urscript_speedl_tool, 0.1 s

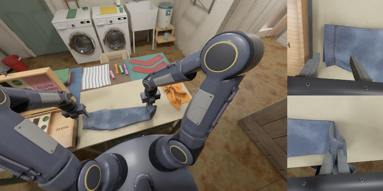R 42 600 341, 2 100 1, 96 -2 28, 9. L -407 648 269, 0 100 0, 96 0 29, 62. Base. Head -16 56. Camera 1556, 0 83 56, 100 0 0

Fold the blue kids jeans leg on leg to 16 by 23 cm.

speedl(in_tool([0.009, -0.112, -0.005, -0.18, 0.03, -0.04]), a=5) # right
rq_move(244) # right
speedl(in_tool([0.000, 0.000, 0.000, 0.00, 0.00, 0.00]), a=5) # left
rq_move(111) # left
set_base([0.000, 0.000, 0.00])
set_head([0.00, 0.00])
